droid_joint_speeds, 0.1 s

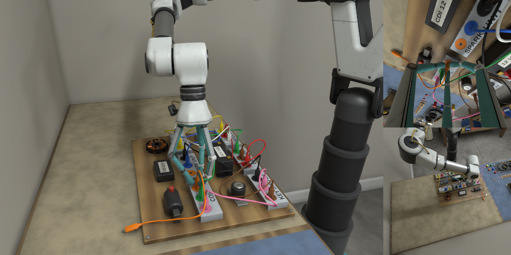R joints 86 47 -111 105 -97 54 79, 466 -102 39, 9 22 -97, -94 34 0, 12, tips 0 -11 197, 10 7 198, -11 7 199. Torso joints 466. Base. Camera 785 384 474, -48 -76 -44, -85 53 0

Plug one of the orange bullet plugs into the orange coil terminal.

[0.00, -0.01, 0.00, 0.01, 0.00, 0.00, 0.01, 0.88, 0.000, -0.057, 0.007, 0.037, 0.015, 0.005, -0.023, 0.014, -0.004, 0.000, 0.000, 0.000, 0.00]
